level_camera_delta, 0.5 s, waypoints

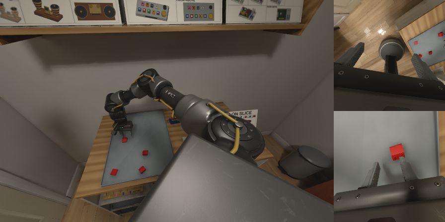R -276 633 468, 0 100 0, -100 0 -2, 46. L -544 207 76, 0 100 0, 58 0 81, 110. Base. Head -54 41. Camera 690, 0 66 75, 100 0 0

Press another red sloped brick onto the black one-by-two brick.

R477507490500492500500 L501499501500500500500 E501500
